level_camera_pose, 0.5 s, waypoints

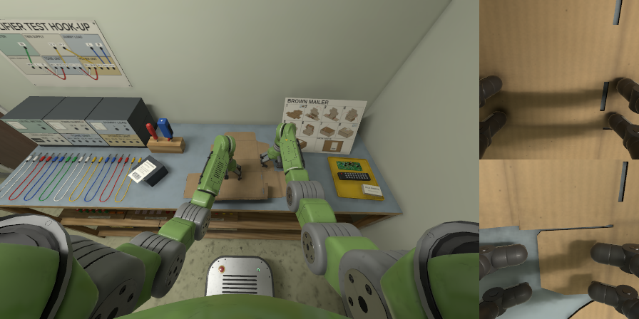R 175 759 509, -11 99 -1, -99 -11 -2, 48, tips 18 -32 131, 18 32 130, -18 32 130, -18 -32 131. L -61 761 440, 0 100 1, -100 0 -2, 100, tips 19 58 146, 18 -58 146, -18 -58 146, -18 56 147. Base. Camera 778, 0 81 58, 100 0 0
R544690377489599499401489498048t500500500i500500500m500500500r500500500 L485690360500600501400500498100t500500500i500500500m500500500r500500500 B500500500

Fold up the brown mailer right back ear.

R541695378489599500401489498047 L484694360500600500400500498086i500508502r500491502 B500499500
